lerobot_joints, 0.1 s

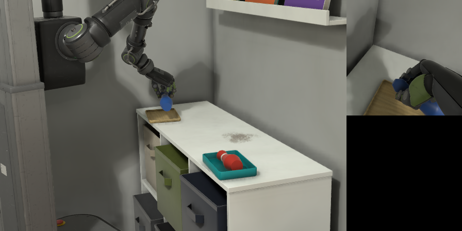R joints 127 7 41 113 69 55 -27, 485 26 80, 17 24 -95, 81 -59 -1, 21, tips 15 31 113, 26 69 114, 6 67 114, -12 46 57, -25 44 52. Torso joints 563. Camera -742 -1693 546, 57 78 -25, 80 -60 -4
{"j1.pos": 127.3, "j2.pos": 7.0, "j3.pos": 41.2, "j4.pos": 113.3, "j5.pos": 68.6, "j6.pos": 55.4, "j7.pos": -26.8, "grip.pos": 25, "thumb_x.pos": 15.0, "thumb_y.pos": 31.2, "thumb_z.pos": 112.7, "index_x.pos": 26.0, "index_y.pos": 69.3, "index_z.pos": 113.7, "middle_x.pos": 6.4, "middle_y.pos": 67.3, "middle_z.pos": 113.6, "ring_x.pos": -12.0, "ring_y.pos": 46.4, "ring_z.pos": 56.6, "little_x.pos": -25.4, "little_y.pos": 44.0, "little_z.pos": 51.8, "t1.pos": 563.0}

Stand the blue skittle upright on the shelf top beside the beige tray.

{"j1.pos": 128.0, "j2.pos": 8.3, "j3.pos": 40.6, "j4.pos": 115.0, "j5.pos": 66.6, "j6.pos": 55.5, "j7.pos": -23.3, "grip.pos": 7, "thumb_x.pos": 21.6, "thumb_y.pos": 64.2, "thumb_z.pos": 96.7, "index_x.pos": 24.1, "index_y.pos": 52.8, "index_z.pos": 109.6, "middle_x.pos": 5.6, "middle_y.pos": 51.4, "middle_z.pos": 106.5, "ring_x.pos": -12.0, "ring_y.pos": 46.4, "ring_z.pos": 56.7, "little_x.pos": -25.3, "little_y.pos": 44.1, "little_z.pos": 51.8, "t1.pos": 563.0}
